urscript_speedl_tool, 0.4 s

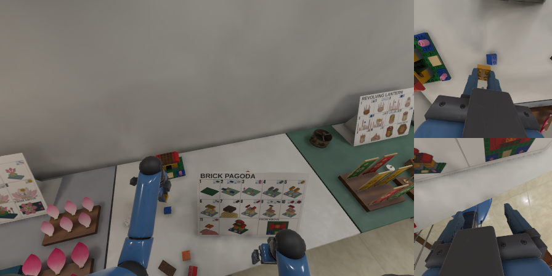R 221 774 122, 0 100 0, 100 0 -3, 94. L -191 748 352, 1 100 0, -14 0 -99, 24. Base. Camera 846, 0 73 68, 100 0 0

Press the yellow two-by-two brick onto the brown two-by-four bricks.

speedl(in_tool([0.000, 0.000, 0.000, 0.00, 0.00, 0.00]), a=5) # right
rq_move(0) # right
speedl(in_tool([-0.063, -0.284, -0.061, -0.01, -0.01, -0.53]), a=5) # left
rq_move(255) # left
set_base([0.000, 0.000, 0.000])
